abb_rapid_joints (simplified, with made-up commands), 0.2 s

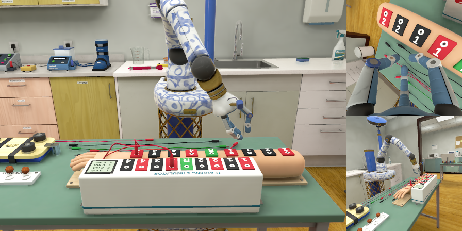R joints 16 42 31 105 21 32 85, 529 193 935, 5 52 -85, -8 -85 -52, 24, tips 0 -20 147, 17 10 147, -17 10 147. Torso joints 581. Base. Camera 1356 -24 1297, -94 -1 -34, -1 100 -2
MoveAbsJ [15.8,42.1,30.9,104.9,20.6,31.7,85.3], v10, fine, tool0;
g_MoveTo 24.3;
Set_thumb [0.0,-20.0,146.6];
Set_index [17.4,10.1,146.9];
Set_middle [-17.4,10.4,146.8];
Set_torso [580.7];
Set_base [0.0,0.0,0.0];

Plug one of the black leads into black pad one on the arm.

MoveAbsJ [26.3,47.8,42.9,116.7,31.2,11.5,79.1], v300, fine, tool0;
g_MoveTo 24.4;
Set_thumb [0.0,-20.7,146.6];
Set_index [17.8,10.5,147.0];
Set_middle [-17.8,10.4,146.8];
